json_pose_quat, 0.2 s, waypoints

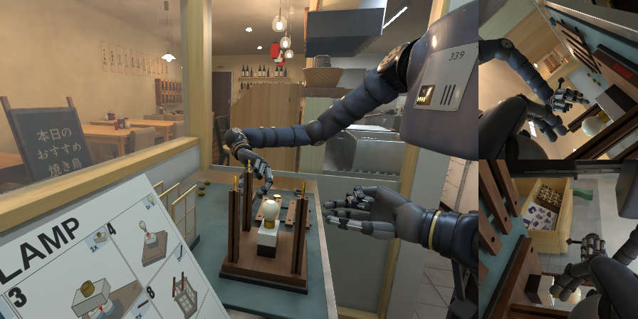R 476 -128 125, 21 76 -62, -92 37 14, 36, tips 15 21 125, 23 72 126, 6 73 126, -10 40 66, -22 39 59. L 328 93 173, 98 -20 -4, 20 98 7, 36, tips 15 -22 125, 24 -72 126, 6 -72 125, -10 -40 66, -21 -39 60. Base. Camera 482 520 380, 4 -97 -24, -100 -5 2
{"right": {"position": [0.476, -0.128, 0.125], "rotation": [0.325, -0.479, 0.761, 0.293], "gripper": 0.036, "thumb": [0.015, 0.021, 0.125], "index": [0.023, 0.072, 0.126], "middle": [0.006, 0.073, 0.126], "ring": [-0.010, 0.040, 0.066], "little": [-0.022, 0.039, 0.059]}, "left": {"position": [0.328, 0.093, 0.173], "rotation": [0.692, 0.097, 0.714, -0.044], "gripper": 0.036, "thumb": [0.015, -0.022, 0.125], "index": [0.024, -0.072, 0.126], "middle": [0.006, -0.072, 0.125], "ring": [-0.010, -0.040, 0.066], "little": [-0.021, -0.039, 0.060]}, "base": [0.000, 0.000, 0.000]}

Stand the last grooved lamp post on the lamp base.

{"right": {"position": [0.476, -0.136, 0.123], "rotation": [0.284, -0.436, 0.811, 0.269], "ring": [-0.010, 0.041, 0.066], "little": [-0.021, 0.039, 0.059]}, "left": {"position": [0.328, 0.092, 0.173], "little": [-0.022, -0.039, 0.059]}}
